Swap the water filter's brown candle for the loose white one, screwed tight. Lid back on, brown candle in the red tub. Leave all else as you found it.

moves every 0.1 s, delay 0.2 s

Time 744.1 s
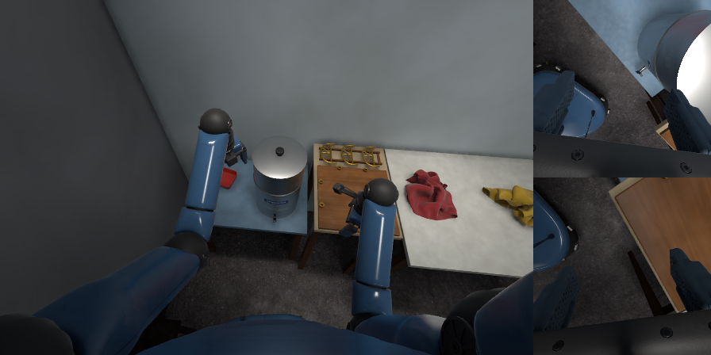C555 R567691340495599515543489590094e555656257 L469668377502599514582490556094e455640295

hold
B501501499
B505502495
B510504490
B514507485
B518509480
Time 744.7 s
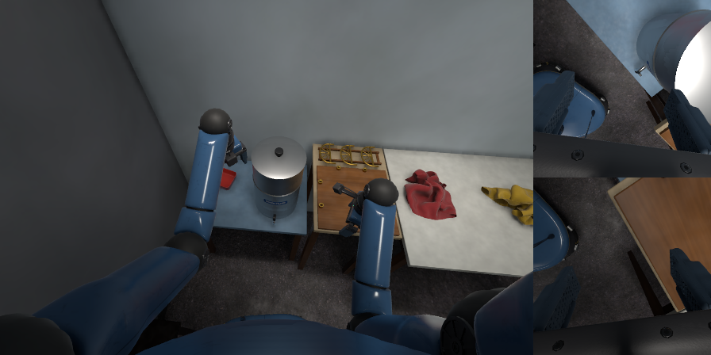C555 R567691341494599515543489589094e555656257 L469668377502599514582490556094e455640295

B523510476
B527512472
B529513469
B531514466
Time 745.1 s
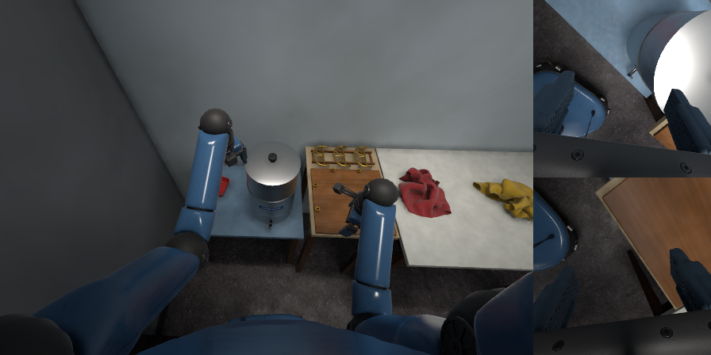C555 R567691341495599515543489590094e555656256 L469668377502599514582490556094e455640293

B534515464
B535516463
B536516462
B536516462
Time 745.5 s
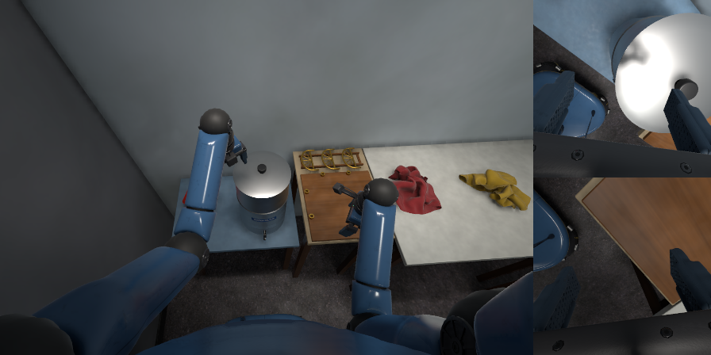C555 R567691341495599515543489590094e555656257 L469668377502599514582490556094e455640296

B535515463
B534515464
B532514466
B530513468
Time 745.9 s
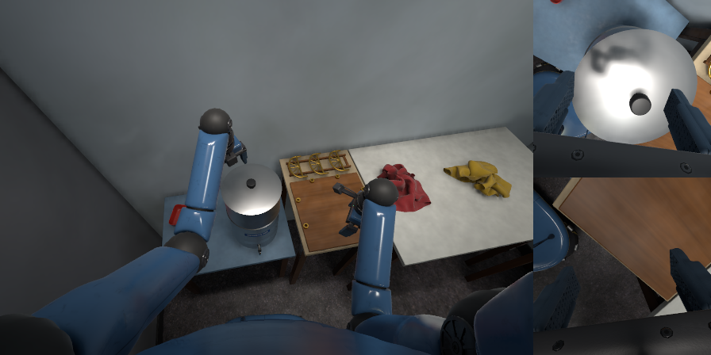C555 R567691340495599515543489590094e555656256 L469669376502599514582490556094e455640295

B527512471
B523511475
B519509479
B515507484
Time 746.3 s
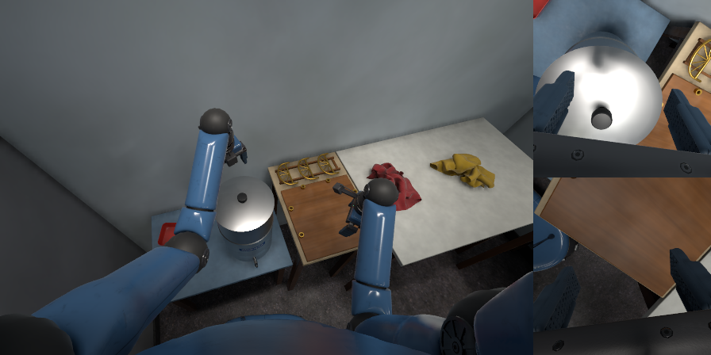C556 R567691340495599515543489590094e555656256 L469669376502599513582491556094e455640295

B511505489
B506503494
hold
hold
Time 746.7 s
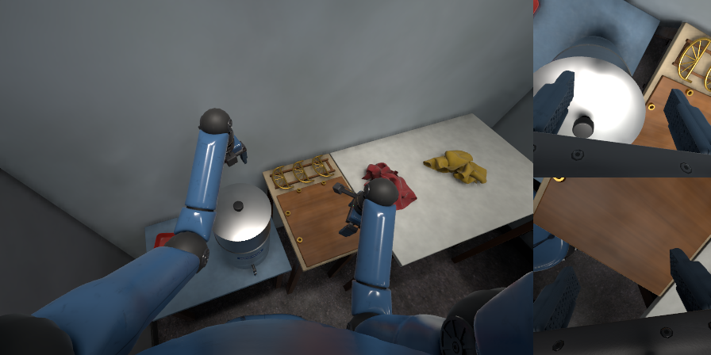C556 R567691340495599515543489590094e555656256 L469669376502599513582490556094e455640295

R490494499501501502500 L494499490501500501497
R477488500502502504493 L486501481502501501492
R465483501503502505500 L478503473503501502500
R456479501503502507488 L472504467503501502487
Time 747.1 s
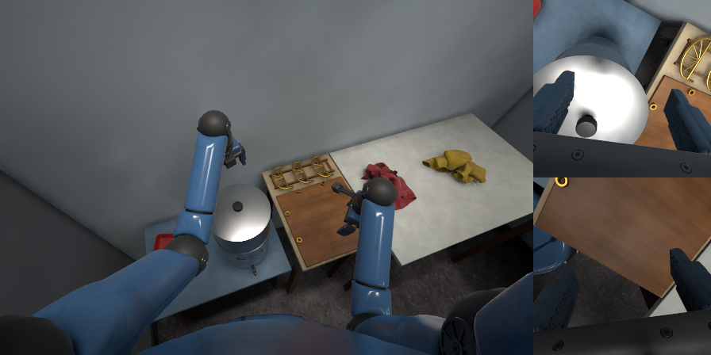C555 R562688341492598516545489589094e554656256 L466669373501599515583490555094e453642291

R451477501503503508500 L470504463503501502500
R449477501503504509491 L470503461503501503495
R448479501504503509500 L470503461503502503500
R447482501504503509494 L470504461504502503495
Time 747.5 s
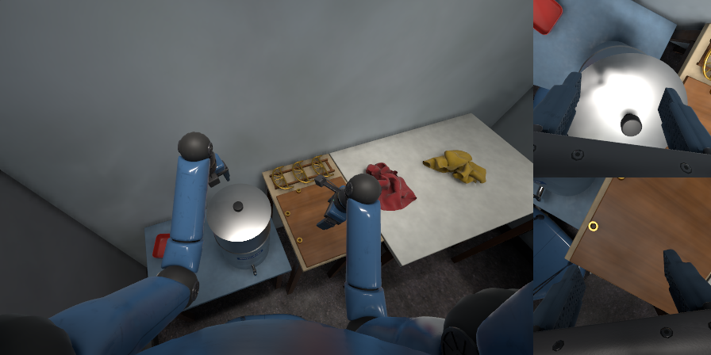C555 R539678341481596522551490586077e554656256 L452670354498598521584491553076e449650275

R445487501503503510500 L470504461504501503500
R444490502503503511495 L470504461503501503494
R443493502503504511500 L469504462503501503500
R444496502503504510494 L469504462503501503496
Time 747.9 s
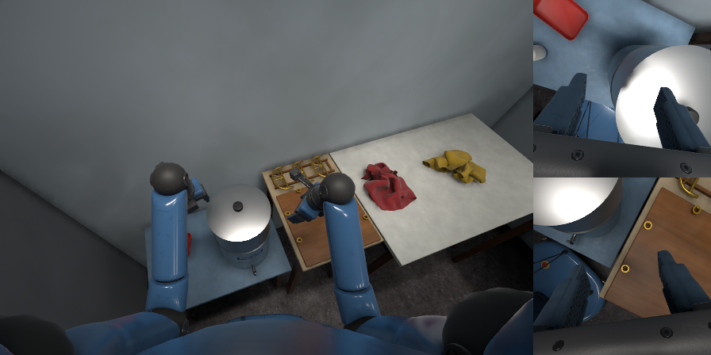C555 R518673341470591527555493583066e552656256 L440672339495596526586491551065e445655255

R446498501504503510500 L471503462503501503500
R449498501504503510500 L473503464503501503497
R458499501502502508500 L478503471502501503500
R470499502501501506500 L484502479502501502500
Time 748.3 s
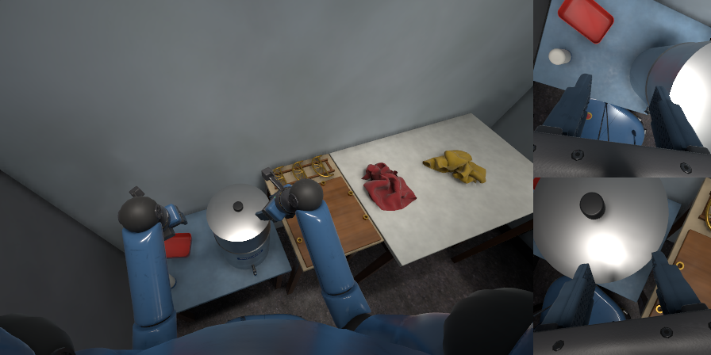C555 R494672342459585534560498580060e550655257 L428673323492595531587492549058e448655235

R484500502 L491501490
R495500501501500501497 L498501497500500501500
L500500500
hold
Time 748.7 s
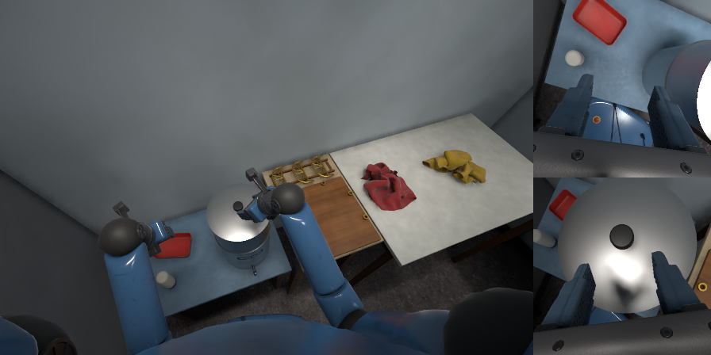C555 R485671342455582535561500579060e549655258 L423674317490594533588492548058e451654229

hold
hold
hold
hold
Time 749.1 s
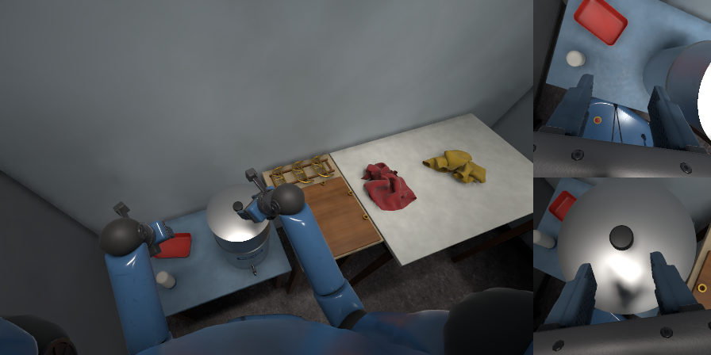C555 R485671342455582535561500579057e549655258 L423674317490594533588493548058e451654229

hold
hold
R501500501 L500499501
hold
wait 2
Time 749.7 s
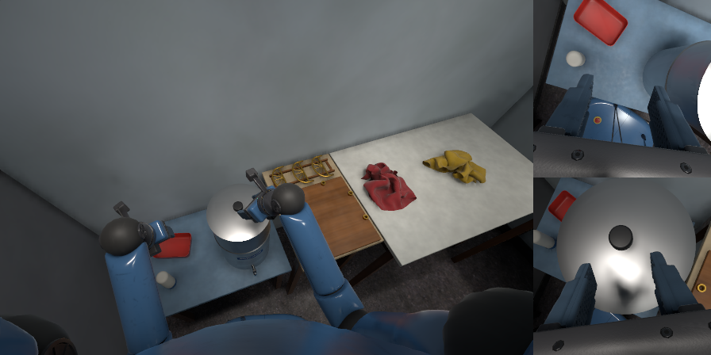C555 R486671342455582535561500579057e549655258 L423674317490594533588493548058e450654230

R494508504 L500500500
R487517510
R481525515
R478529517
R481528515
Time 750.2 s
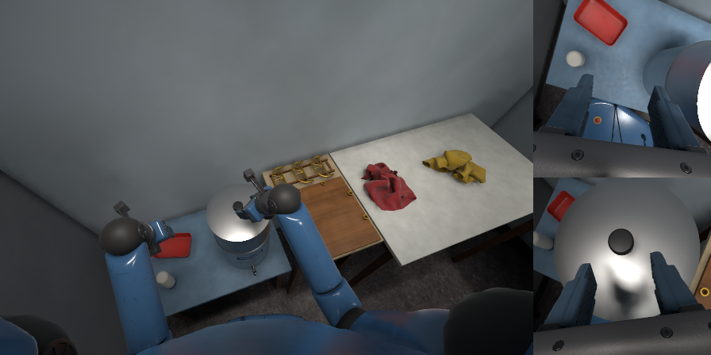C555 R482677345455582535561500579057e547655261 L423674317490594533588493548058e450654230

R486521511
R493511505
hold
R501500499
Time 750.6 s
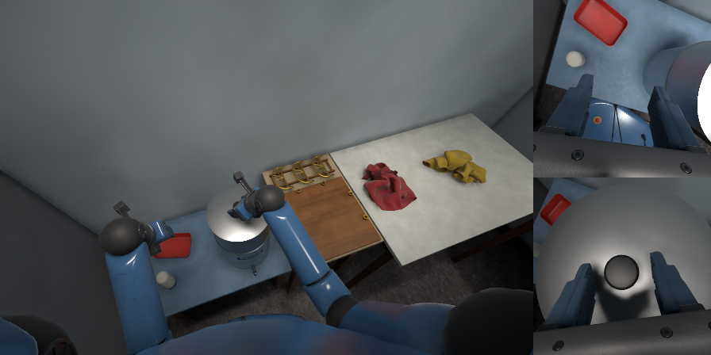C555 R474688351455582535561500579057e544654265 L423674317490594533588493548058e451654229

R501500499500500501465
R500500500
hold
hold
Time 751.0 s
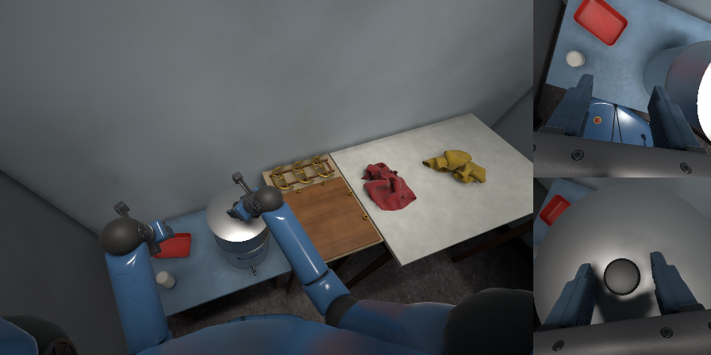C555 R474688351454582535561500579057e544654265 L423674317490594533588493548058e450654230

hold
hold
hold
hold
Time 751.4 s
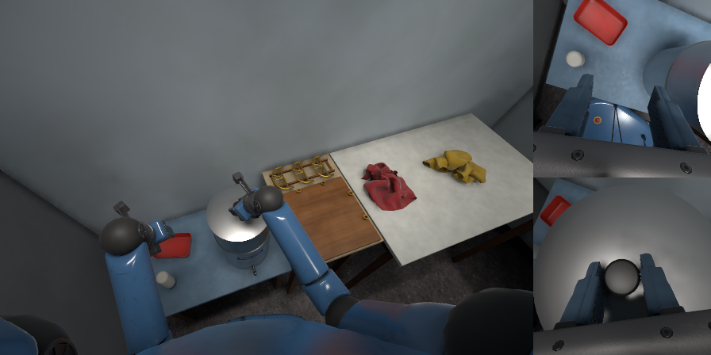C555 R474688351454582535561500579033e544654264 L423674317490594533588493548058e450654229

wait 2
R500491500
R501482500
R506473502500502500500
R515469505500504499500
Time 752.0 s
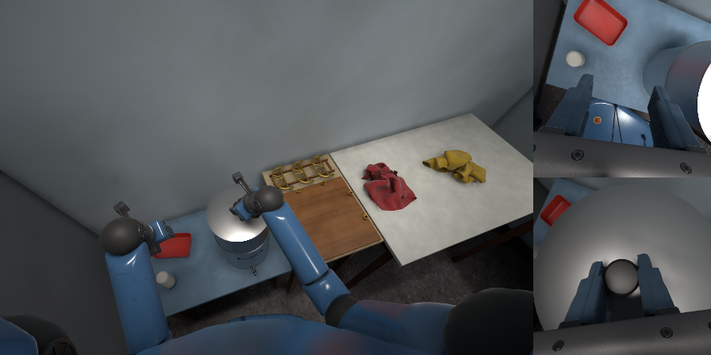C555 R474686351454582535561500579033e544654265 L423674317490594533588493548058e450654229

R529478510499507499500
R542491513499510499500 L502500500
R548498515499511499500 L511501504501503499500
R549499515499512499500 L521501509502506499500
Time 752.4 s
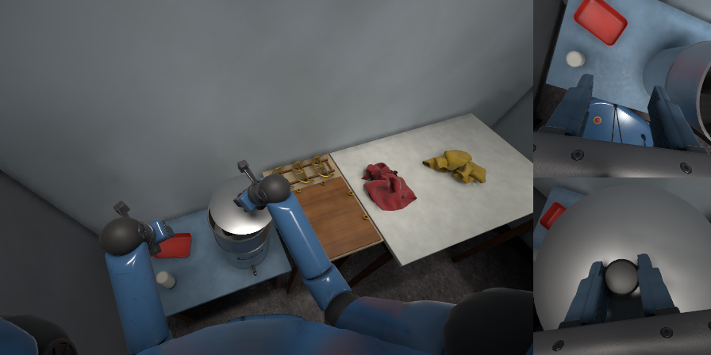C555 R484676354458583538568500574033e546654266 L423674317490594533587493548058e451654229

R549499515500512500500 L531502513504509499500
R549500515500512500500 L539504516505512498500
R548500515500512499500 L544504518506513498500
R548499515501512499500 L545503520507514498500
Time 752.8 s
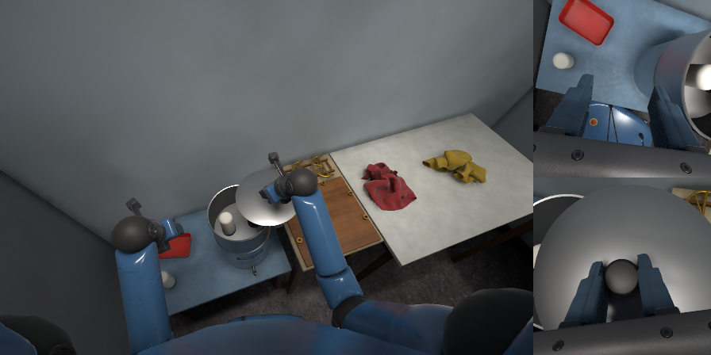C555 R505676361466583544580501561033e549655264 L434675322495592538592490538058e448654228

R548499515501512500500 L546504520508514498500
R548500515501512500500 L546504519508513499500
R545499514501511500500 L545503519508513499500
R540499512501510500500 L542502518508512499500
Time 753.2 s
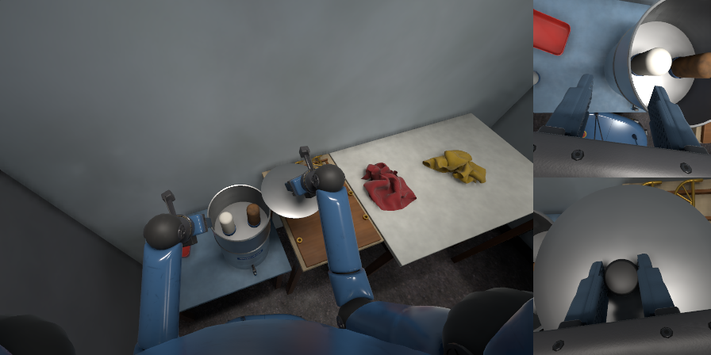C555 R527676368475583549589501545033e552655265 L454677330505588547597485517058e444655229

R530499510501508500500 L535502515507510499500
R520499507501505500500 L525501510505508499500
R510499503 L513500505
L504500502501501500500
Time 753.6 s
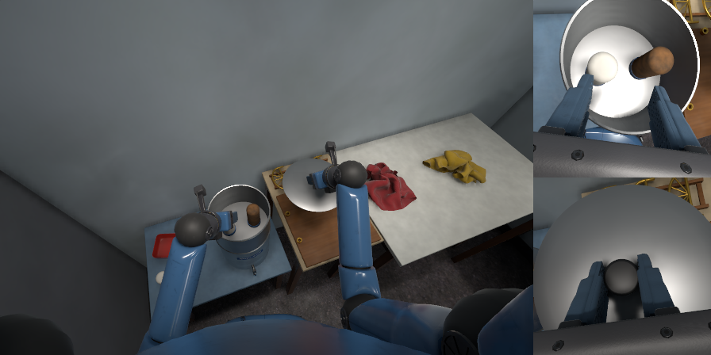C555 R542676373481582554595500533033e553654266 L470678338514583554599484499058e442655233

R500498499
hold
hold
hold
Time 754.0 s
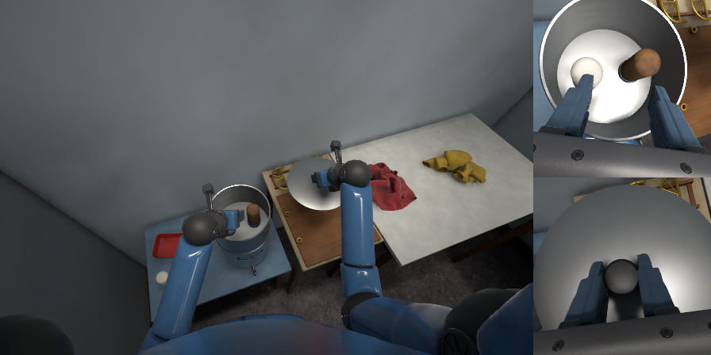C555 R544676373482582554595500532033e554654267 L472678339515582555599484497058e443655233

L503503503496501502500
L508507508491502504500
L512512513487504506500
L515516516483505507500
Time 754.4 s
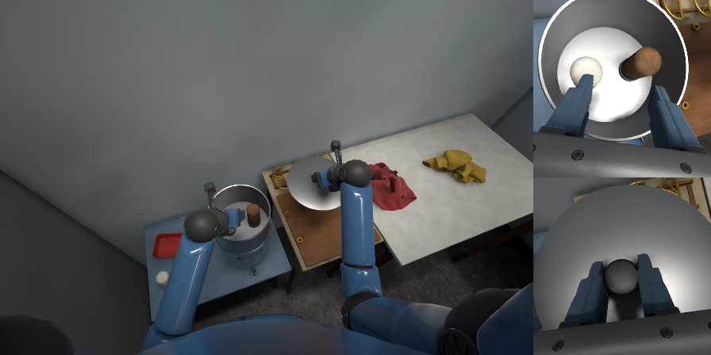C555 R544675374482582554595500532033e554654267 L474680341514586550599486496058e444656239

L517516518481505507500
L518516518480505508500
L518518518479506507500
L517521517480506506500
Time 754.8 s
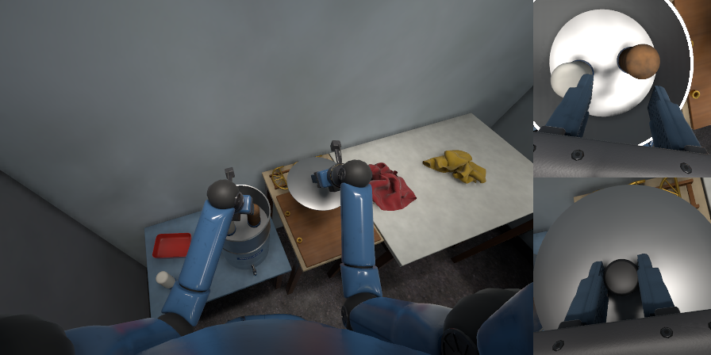C555 R544676373482582554595500532033e554654266 L481687348506597523600496491058e452654262

L512528511486504504500
L507534505493502502500
L502532501497501501500
L500524500
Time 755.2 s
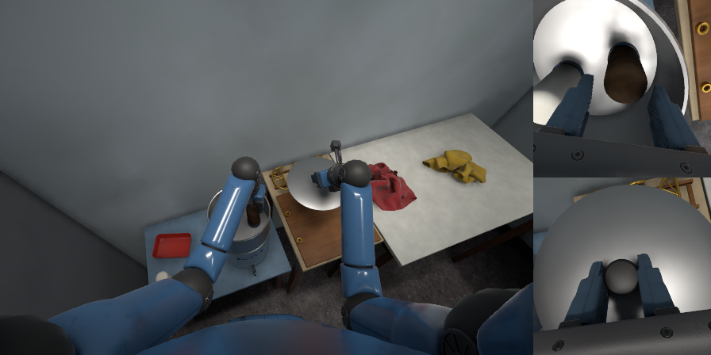C555 R544676373482582554595500532033e553654266 L487700353500600500599500485058e458648278

L499513499
hold
hold
hold
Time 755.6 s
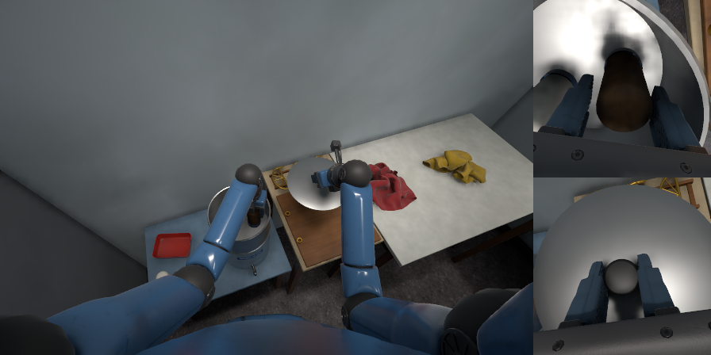C555 R544676373482582554595500532033e554654266 L487706354500600500599500485058e459648279

L501501501
L501501501500500500479
L501500501
hold
hold
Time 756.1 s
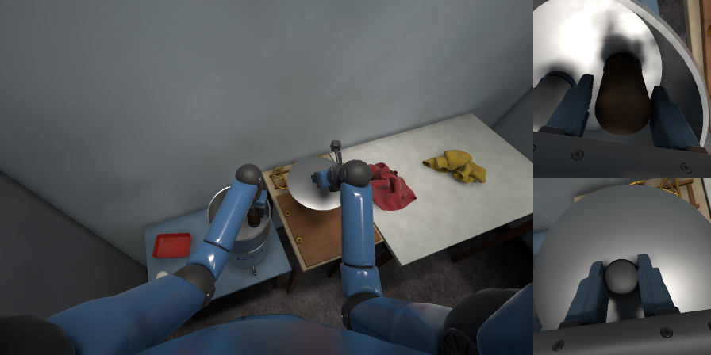C555 R544676373482582554595500532033e554654266 L487707354500600500599500485058e459648279

hold
hold
L499499499500498500500
L499499499500488500500
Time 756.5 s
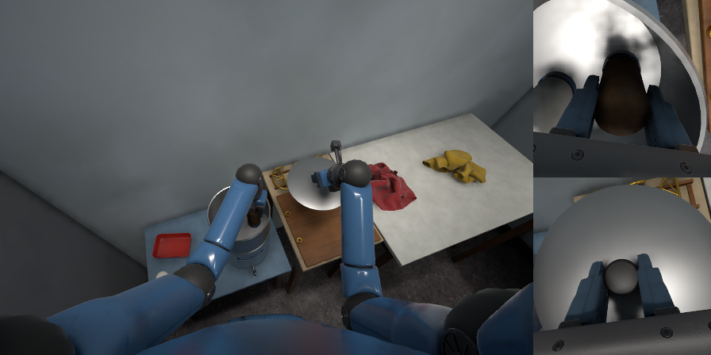C555 R544676373482582554595500532033e554654266 L487707354500600500599500485047e459648280

L500499499500476500500
L500499500500461500500
L500499500500450500500
L500499500500445500500
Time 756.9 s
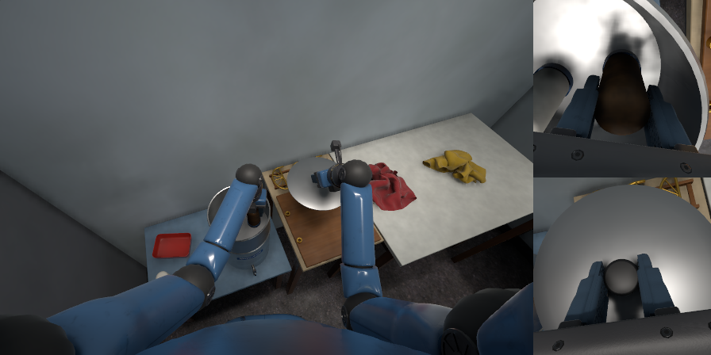C555 R544676373482582554595500532033e554654266 L487707354500600500599500510047e459648279

L500499500500445500500
L500499500500445500500
L500499500500445500500
L500499500500445500500
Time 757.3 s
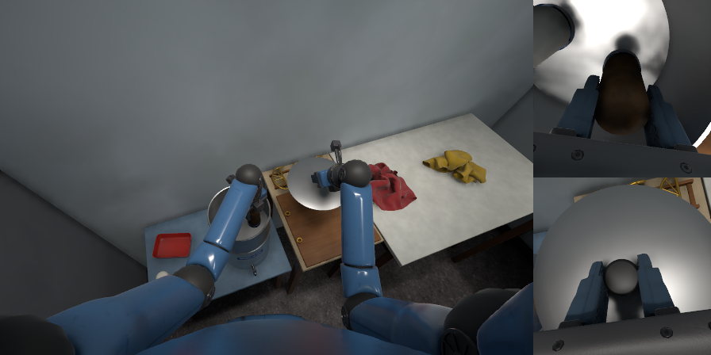C555 R544676373482582554595500532033e554654266 L487707354500600500560500580046e459648279

L500499501500445500500
L501499501500445500500
L501499501500445500500
L501499501500446500500
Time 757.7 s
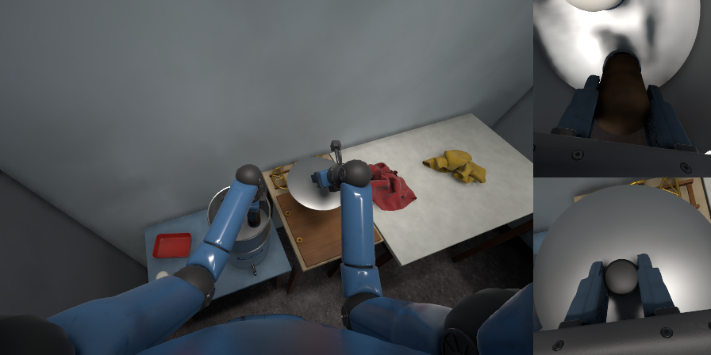C555 R544675374482582554595500532033e554654267 L487707354500600500480500598046e459648279

L500499501500446500500
L500499501500445499500
L500499502500445499500
L500499502500445499500
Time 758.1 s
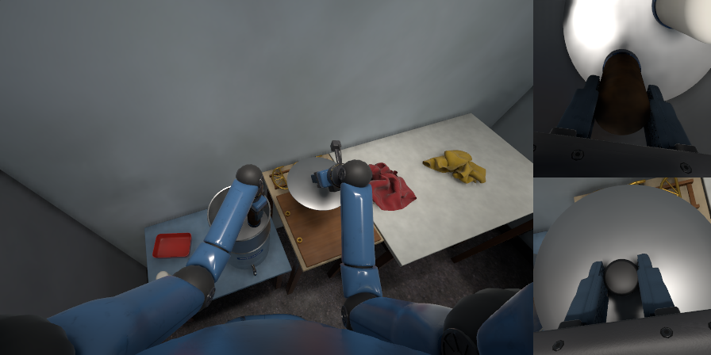C555 R544676374482582554595500532033e554654267 L487707354500600500409500542046e459648279

L500499502500445499500
L500499502500445499500
L500499502500445499500
L500499502500445499500
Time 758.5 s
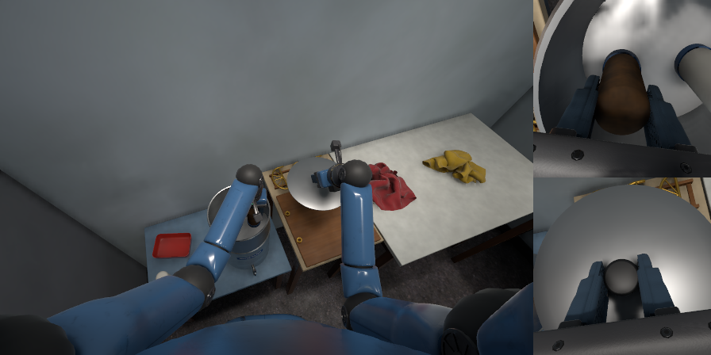C555 R544675374482582554595500532033e554654267 L487707354500600500404500471046e459648279

L499499502500445500500
L499499502500445500500
L499499501500445500500
L499499501500445500500
